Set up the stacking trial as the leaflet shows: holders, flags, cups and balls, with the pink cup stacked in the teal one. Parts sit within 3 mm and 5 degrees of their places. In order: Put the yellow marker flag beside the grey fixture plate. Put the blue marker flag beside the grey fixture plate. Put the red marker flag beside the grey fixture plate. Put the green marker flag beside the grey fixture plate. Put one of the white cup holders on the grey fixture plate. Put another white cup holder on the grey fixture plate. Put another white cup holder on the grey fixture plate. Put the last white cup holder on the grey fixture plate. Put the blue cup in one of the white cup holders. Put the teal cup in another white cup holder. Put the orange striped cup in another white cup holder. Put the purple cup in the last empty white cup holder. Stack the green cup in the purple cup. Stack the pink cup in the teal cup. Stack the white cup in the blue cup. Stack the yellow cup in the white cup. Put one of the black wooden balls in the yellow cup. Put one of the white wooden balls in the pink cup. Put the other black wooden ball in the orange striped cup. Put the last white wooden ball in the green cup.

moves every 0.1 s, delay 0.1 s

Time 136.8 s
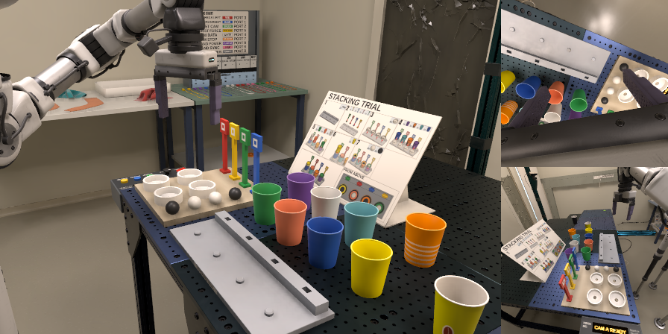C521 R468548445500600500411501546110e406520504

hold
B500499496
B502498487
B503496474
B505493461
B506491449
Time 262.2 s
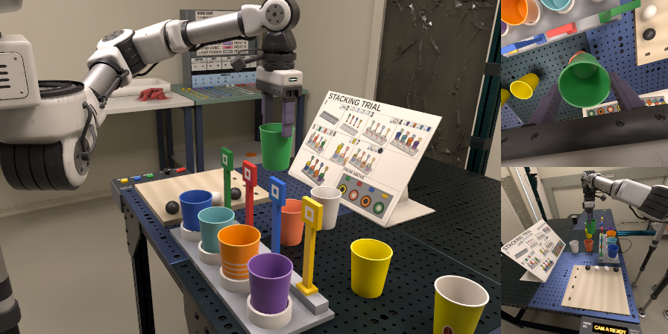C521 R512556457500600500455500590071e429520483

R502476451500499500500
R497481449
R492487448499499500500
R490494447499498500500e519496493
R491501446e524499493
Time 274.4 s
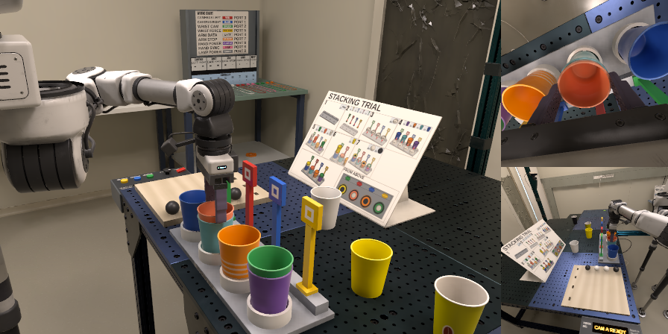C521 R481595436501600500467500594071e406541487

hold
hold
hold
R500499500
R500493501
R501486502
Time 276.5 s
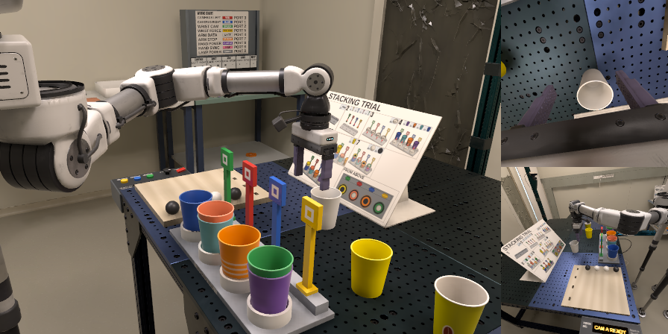C521 R538592473500600499451500587090e450540483

R519511516
R510506508
R504502503
hold
hold
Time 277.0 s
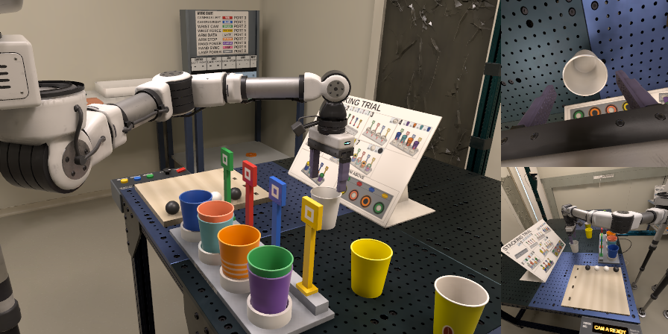C521 R545595478500600500450500587090e455542481

R499509500
R499517500
R500520501
R500517500
R500509499
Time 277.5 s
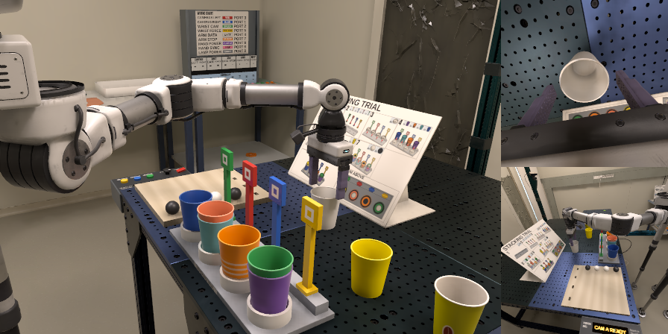C521 R545601478501600500450500587090e454545482

hold
R500500500
R500500500500500500479
hold
hold
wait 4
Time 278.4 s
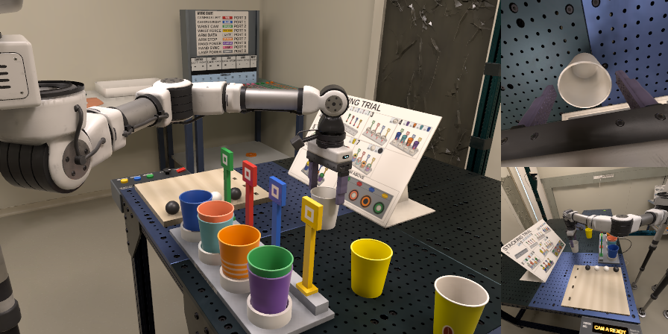C521 R545603478501600500450500587089e454546482

hold
hold
hold
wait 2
R499490500
R498477500
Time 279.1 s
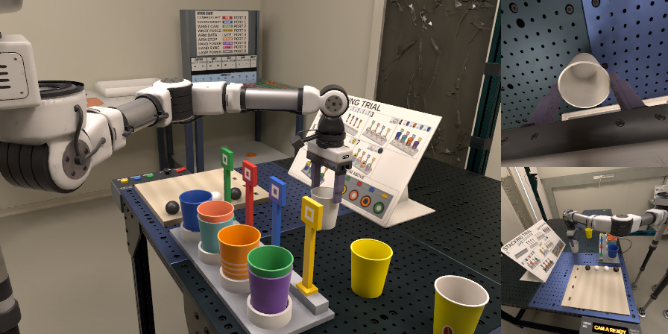C521 R545602478501600500450500587071e454545482

R493464498
R487455495
R479453493
R472455491500499500500
R467458489
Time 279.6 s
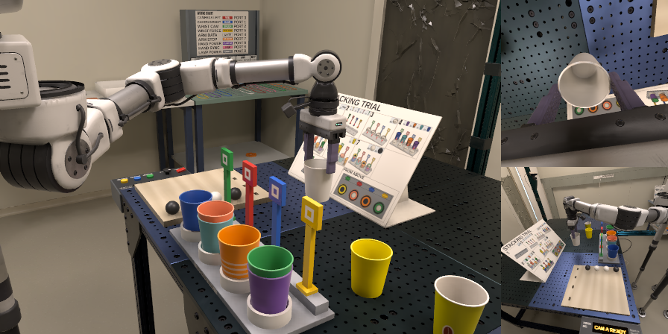C521 R537582476501600500450500587071e449536482

R464460487499498501500
R462463487
R461464487
R460464486500498500500
R460464486
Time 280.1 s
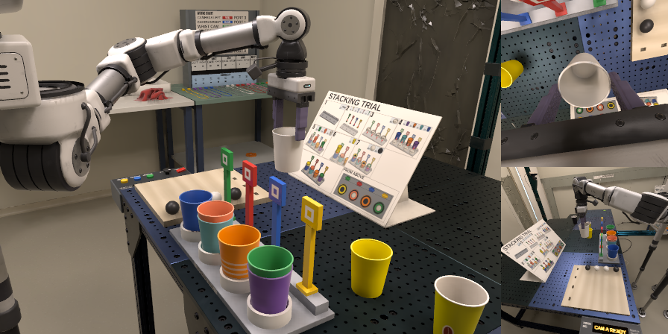C521 R515559468501600501447500585071e429523484

R458467486499498501500
R456471486
R452478488499499501500
R449486489500498501500
R448498491e448497490
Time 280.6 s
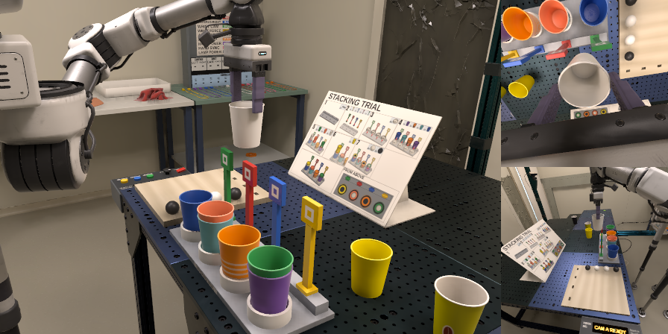C521 R490545461501600501445500583071e408519482

R449510493499499500500e443499486
R456526495499499500500e449511489
R465539497e456514489
R477547499499499501500e466510489
R486547499e478512494
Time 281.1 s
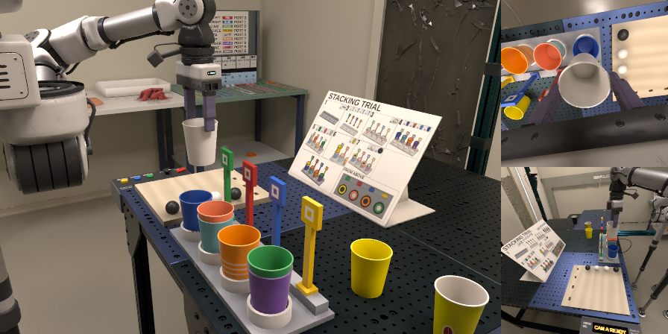C521 R469561459500600501443500582071e383522475

R493538499
R498526500
R499513500
hold
R500500500
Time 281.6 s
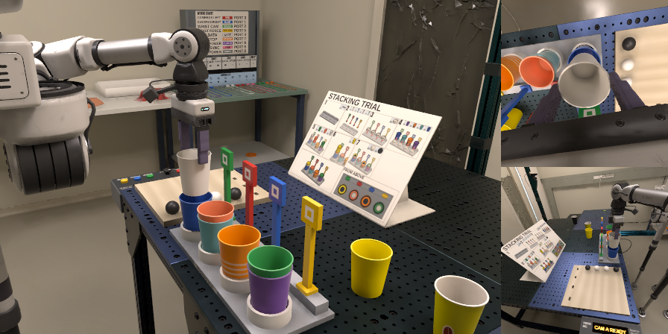C521 R467573459500600500443500582071e380528476

hold
R501501500
R500509500
R500519500
R500529500
R500535500
